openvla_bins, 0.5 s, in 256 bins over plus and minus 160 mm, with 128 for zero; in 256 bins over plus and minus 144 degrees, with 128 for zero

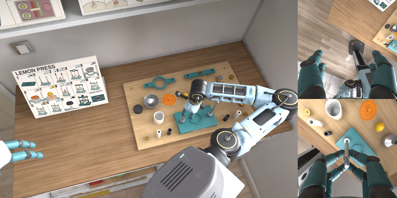R 200 64 1091, 0 46 89, 49 -77 40, 5, tips 18 -12 129, 19 9 130, -19 4 128, -19 -5 128. L -346 174 562, 0 46 89, 72 -61 32, 112, tips 19 66 131, 19 -66 131, -19 -66 131, -19 66 131. Base. Camera 2047, 0 -46 -89

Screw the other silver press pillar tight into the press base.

112 131 126 128 154 179 0 128 127 129 128 128 128 128 129 128 128 127 128 128 128 128 128 128 128 255 128 128 128 128 128 128 128 128 128 128 128 128 128 128 128
